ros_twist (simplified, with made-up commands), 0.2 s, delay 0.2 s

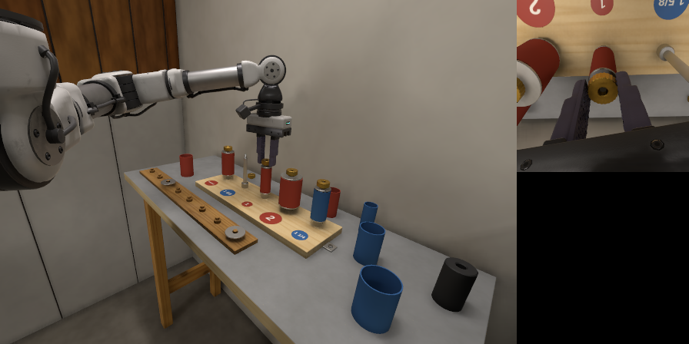R 714 -117 132, 0 -1 -100, 22 98 -1, 27. Base. Camera 137 -335 327, 86 36 -35, 40 -92 4

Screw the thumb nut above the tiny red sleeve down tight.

twist: {linear: {x: 0.000, y: 0.000, z: 0.000}, angular: {x: 0.00, y: 0.00, z: -1.03}}
gripper: {position: 0.042}
cmd_vel: {linear: {x: 0.000, y: 0.000}, angular: {z: 0.00}}
